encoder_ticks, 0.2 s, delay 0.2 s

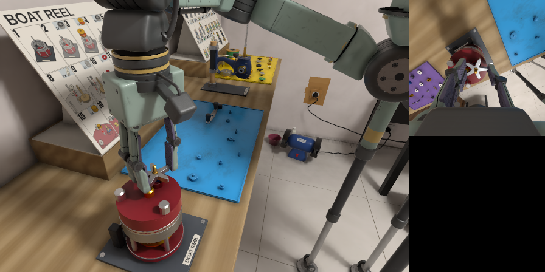R joints 23 109 -83 97 -71 94 -60, 675 237 147, 0 0 -100, -70 -71 0, 45. Torso joints 618. Camera 586 512 387, 5 -84 -55, -100 -6 1
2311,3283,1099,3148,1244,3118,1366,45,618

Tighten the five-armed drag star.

2312,3305,1082,3151,1262,3097,1908,36,618
